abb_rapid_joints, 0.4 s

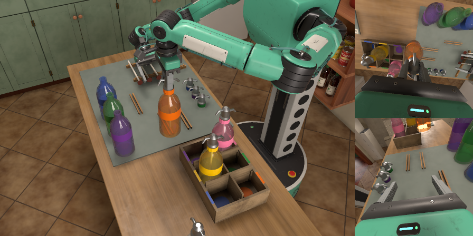R joints 34 40 -33 95 -76 74 -64, 581 -154 111, -4 87 -50, 100 3 -2, 97. L joints 107 33 -92 82 -77 98 46, 660 187 351, 1 -1 -100, -7 -100 1, 27. Torso joints 701. Base. Camera 979 984 1055, -28 -64 -71, -91 42 -2
T_ROB_R: MoveAbsJ [33.6,39.7,-33.3,94.7,-76.4,74.3,-63.8], vmax, fine, tool0;
T_ROB_R: g_MoveTo 96.5;
T_ROB_L: MoveAbsJ [106.7,33.5,-91.9,82.4,-77.4,98.2,45.6], vmax, fine, tool0;
T_ROB_L: g_MoveTo 26.6;
Set_torso [701.4];
Set_base [0.0,0.0,0.0];

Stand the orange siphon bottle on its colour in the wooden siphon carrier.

T_ROB_R: MoveAbsJ [38.4,43.9,-38.9,100.3,-86.6,77.8,-54.2], vmax, fine, tool0;
T_ROB_L: MoveAbsJ [106.7,41.7,-92.7,76.0,-80.0,100.3,31.4], vmax, fine, tool0;
T_ROB_L: g_MoveTo 0.3;
Set_base [0.1,0.0,0.0];
